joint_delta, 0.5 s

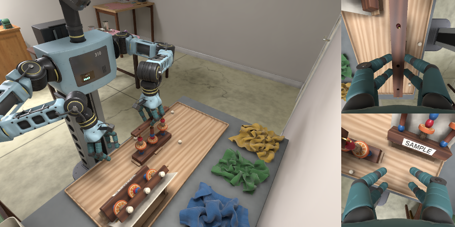R joints 59 68 -56 130 73 -85 128, 443 -218 149, 32 12 -94, 34 -94 0, 46, tips 19 -31 131, 19 31 131, -19 31 131, -19 -31 131. L joints 90 10 -79 79 88 -101 69, 482 -13 192, 0 1 -100, -100 0 0, 20, tips 19 18 130, 19 -18 131, -19 -18 131, -19 19 130. Torso joints 662. Base. Camera 910 -486 736, -45 64 -63, 81 59 2

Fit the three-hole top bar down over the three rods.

R500500500500500501500499i500500500m500500500r500500500 L492502497505494507501485t500489496i500519493m500519492r500482493 B500500500
